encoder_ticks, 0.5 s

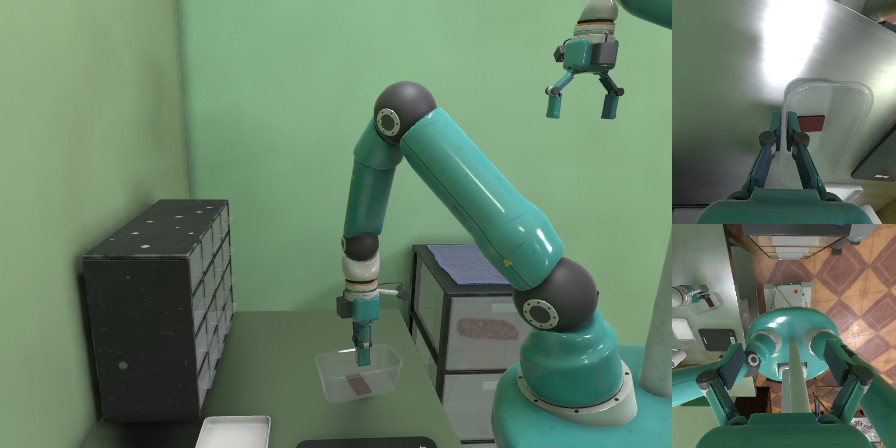R joints -57 24 59 -12 113 54, 302 35 508, 0 0 -100, 0 -100 0, 96. L joints 39 23 124 -36 32 -85, 303 422 39, -11 -3 -99, -97 -21 12, 5. Torso joints 556. Camera -508 580 540, 96 -12 -26, -12 -99 2
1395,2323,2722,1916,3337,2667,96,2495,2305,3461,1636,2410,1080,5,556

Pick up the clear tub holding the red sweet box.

1394,2323,2722,1916,3337,2668,96,2501,2272,3434,1725,2457,1018,0,556
